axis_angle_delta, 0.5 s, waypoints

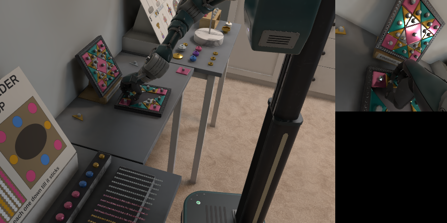R 477 -138 815, 4 -2 -100, 82 -58 5, 1, tips 18 34 106, 19 57 108, 6 44 65, -10 41 58, -22 41 52. Base. Camera 333 1042 1640, -1 -80 -60, -100 -5 8

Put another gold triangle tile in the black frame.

position: 0.0 0.0 0.2; gripper: 0.5; thumb: 0.0 -0.3 0.0; index: 0.0 0.3 0.0; middle: 0.0 0.0 0.0; ring: 0.0 0.0 0.1; little: 0.0 0.0 0.0
base: 0.0 0.1 0.0
